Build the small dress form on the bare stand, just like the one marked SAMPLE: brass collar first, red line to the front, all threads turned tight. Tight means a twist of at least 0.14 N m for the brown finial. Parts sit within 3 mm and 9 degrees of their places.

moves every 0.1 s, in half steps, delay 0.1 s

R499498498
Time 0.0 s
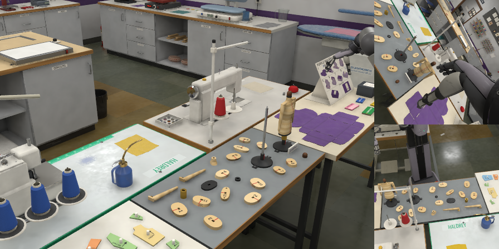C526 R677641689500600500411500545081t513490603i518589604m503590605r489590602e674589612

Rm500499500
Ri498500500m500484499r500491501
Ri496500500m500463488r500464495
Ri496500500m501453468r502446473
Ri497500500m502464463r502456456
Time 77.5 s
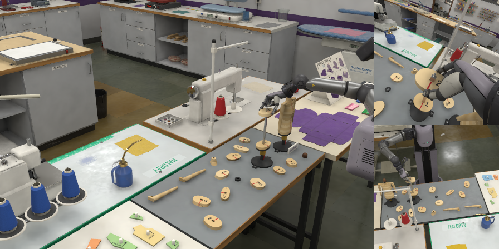C526 R597691680465585461427501568035t513510605i512577607m505538552r492536547e701658659

R499624498
R499626498
R499626498
R499618498
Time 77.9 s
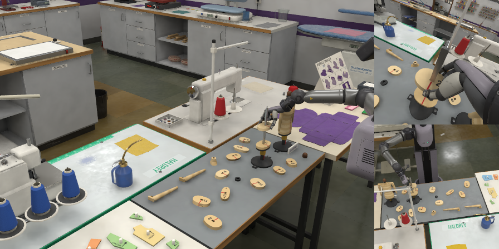C526 R597710680465585461427501568035t513510605i512577607m505538552r492536547e701664659

R501604497
R499580498
R499558498t501518497i501491501
R499536498t500506500i500497501
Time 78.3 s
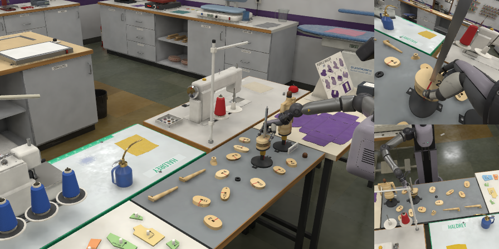C526 R597724680464585461427501568035t513510605i512577607m505538552r492536547e699667659

Rt500499500i500501500
Rt500498500i499502500
Rt501497500i500503499
Rt500497500
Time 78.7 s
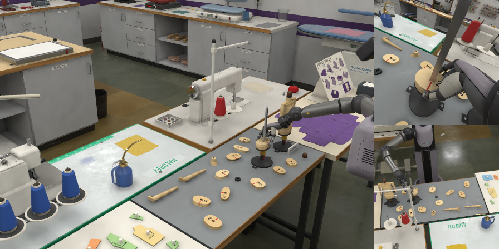C526 R597727680464585461427501568039t513507605i512579607m505538552r492536547e698669659

Rt500497500i500503499
hold
Rt500499500i500504499
Ri500505499
hold
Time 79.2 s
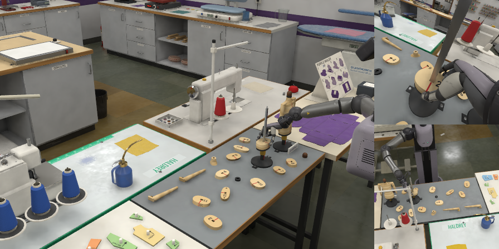C526 R597727680464585461427501569042t513504605i512579607m505538552r492536547e698669659

R501496497t500495500i500504499m500499503r500499502
R510484503t500491500i500504499m500500505r500498505
R519468506502502499500m500500505r500498507
R532462501505504496500t500496500i500501500m500500505r500499505e539486496
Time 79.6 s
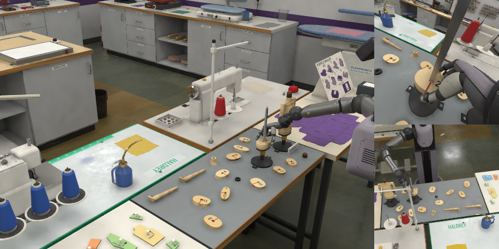C526 R598726680464585461427501569051t513498605i512584605m505538556r492534550e698669659

R545462489507506495500i500497501m500499504r500500504
R555470471508504493500m500499504
R560476456508504493500i500498500
R547480444508500493500
